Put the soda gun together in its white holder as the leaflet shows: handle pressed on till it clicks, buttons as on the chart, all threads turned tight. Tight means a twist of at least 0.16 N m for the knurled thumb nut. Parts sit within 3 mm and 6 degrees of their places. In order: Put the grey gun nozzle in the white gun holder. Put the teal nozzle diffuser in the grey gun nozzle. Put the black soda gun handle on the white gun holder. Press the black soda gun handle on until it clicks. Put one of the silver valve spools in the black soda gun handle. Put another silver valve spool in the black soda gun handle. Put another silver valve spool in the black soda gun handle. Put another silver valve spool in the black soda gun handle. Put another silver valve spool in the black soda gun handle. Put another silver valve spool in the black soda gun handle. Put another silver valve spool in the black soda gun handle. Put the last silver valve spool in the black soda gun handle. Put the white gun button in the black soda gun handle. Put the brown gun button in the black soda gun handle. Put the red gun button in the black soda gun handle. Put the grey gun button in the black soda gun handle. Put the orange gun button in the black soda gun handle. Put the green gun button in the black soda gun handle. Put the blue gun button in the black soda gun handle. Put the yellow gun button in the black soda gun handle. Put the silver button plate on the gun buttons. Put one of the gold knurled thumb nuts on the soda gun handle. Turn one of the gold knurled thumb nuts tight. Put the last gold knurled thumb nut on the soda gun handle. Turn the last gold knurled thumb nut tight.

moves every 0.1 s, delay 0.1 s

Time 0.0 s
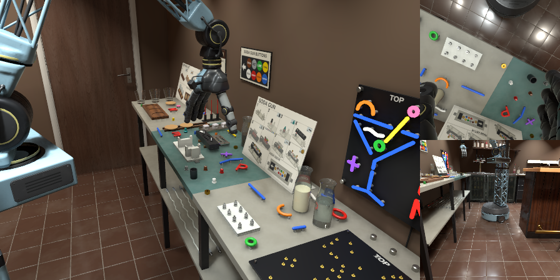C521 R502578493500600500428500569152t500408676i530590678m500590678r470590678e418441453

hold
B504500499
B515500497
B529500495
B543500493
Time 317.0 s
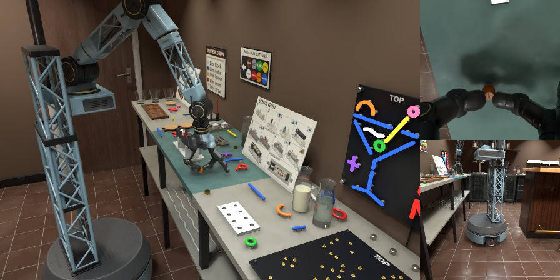C521 R490649552500600500597500526008t500482657i530609670m500513660r470605671e432480573

R492463526500498500500i500501499r500495503
R487472537500497501500i500502498r500495503
R484481548500497501500i500503498m500494497r500495502
R482487556500496501500i500505497m500495498r500498501e491478530
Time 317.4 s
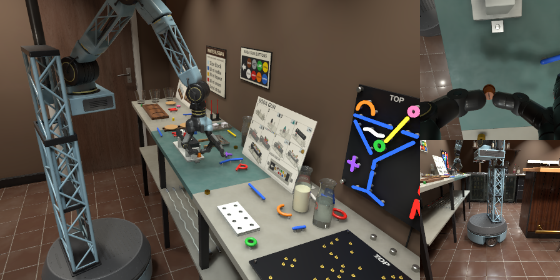C521 R486635564500600500596500529007t500483658i530603673m500513660r470599675e426468583

R480489561500496500500t500502498i500506496m500496498
R479490562500495501500t500502499i500508494m500497499r500506497
R479491561500496501500i500508494r500508496
R481492558501496501500i500508494r500509495
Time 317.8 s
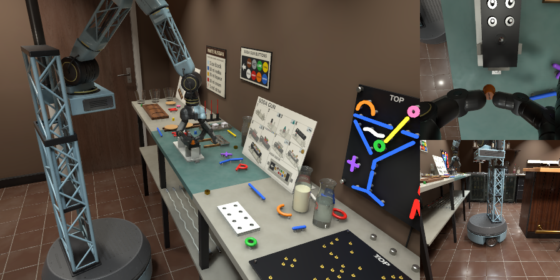C521 R478631589499600499594501534007t500483658i530607671m500513660r470600674e422460598

R483494551501497500500i500509494r500507496
R486499541r500504497
R490506530500499501500
R494510519r500502499
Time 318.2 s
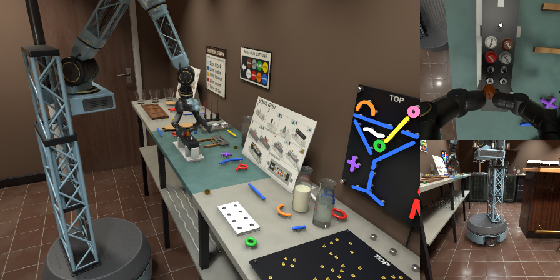C521 R471629608500600500593500537007t500483658i530613667m500513660r470608669e420457609

R497507508501499501500r500502499
Ri500503498
hold
R500500500
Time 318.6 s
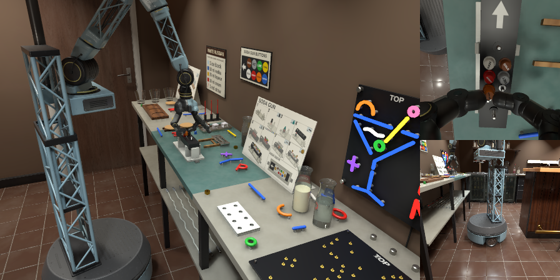C521 R470632611499600500592501539007t500483658i530615665m500513660r470610668e422458609

hold
hold
R500501500
R500503499
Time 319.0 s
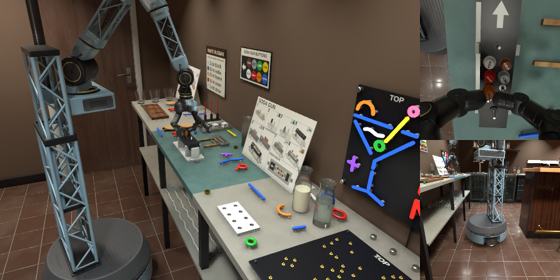C521 R470632611499600500592501539007t500483658i530616664m500513660r470610668e422458609

R500504499
R500504498
R500504499
R500505500
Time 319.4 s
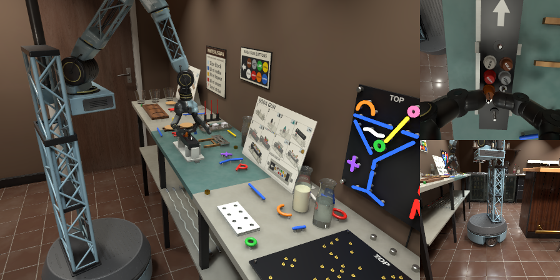C521 R470634611499600500592501539007t500483658i530616664m500513660r470610668e423459608

R500506500
R499506500
R499504500
R500500500
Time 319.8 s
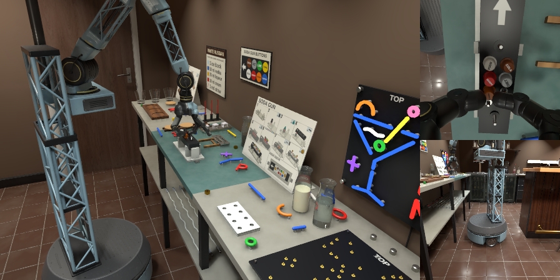C521 R470635611499600500592501539007t500483658i530616664m500513660r470610668e425460608

hold
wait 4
Ri500499500r500499500
R499500500t500501500i500499500m500499500
Rt500499500i500501500m500501500r500501500
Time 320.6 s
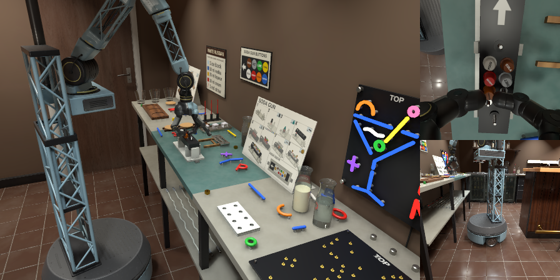C521 R470635611499600500592501539007t500483658i530615665m500513660r470609669e425460608

Ri500501500r500501500
Rt500498500i500501500m500501500
Rm500502500
Rt500497500m500503500
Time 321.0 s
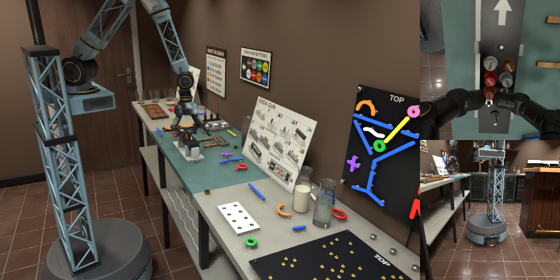C521 R470635611499600500592501539009t500481658i530617664m500514660r470610669e425460608

Ri500501500m500503500r500501499
Rt500499500i500504496m500503500r500508494
Ri500506495r500511492
Ri500505496r500511491
